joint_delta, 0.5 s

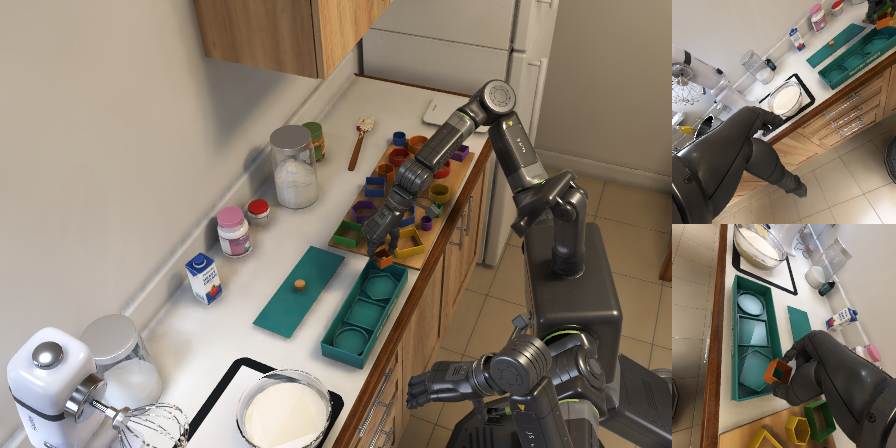R joints -22 134 45 119 111 -43 24, 446 -147 107, -1 -1 -100, 80 60 -1, 17, tips 15 25 124, 15 69 125, 6 45 62, -10 42 56, -22 41 51. L joints 141 79 -67 107 112 -112 20, 302 374 284, 0 0 -100, -94 34 0, 96, tips 15 12 123, 21 -106 124, 4 -106 125, -13 -107 122, -28 -104 102. Torso joints 201. Base. Camera 371 1023 1331, 11 -72 -69, -99 -10 -6

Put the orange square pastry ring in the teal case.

R280618689327652478156485t501514497i502487497m500500500r499500500l500500500 L499501500500500501500500 B500500500
